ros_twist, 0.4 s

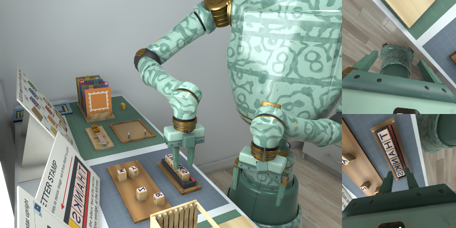R 377 -176 848, 0 1 -100, -79 62 1, 33. L 345 43 819, 0 0 -100, 0 -100 0, 110. Base. Camera 1010 177 1315, -78 -49 -39, -54 84 2

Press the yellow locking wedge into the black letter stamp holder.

right_twist: {linear: {x: -0.136, y: -0.214, z: 0.023}, angular: {x: 0.00, y: 0.03, z: -1.71}}
right_gripper: {position: 0.033}
left_twist: {linear: {x: 0.000, y: 0.000, z: 0.000}, angular: {x: 0.00, y: 0.00, z: 0.00}}
left_gripper: {position: 0.110}
cmd_vel: {linear: {x: 0.000, y: 0.000}, angular: {z: 0.000}}
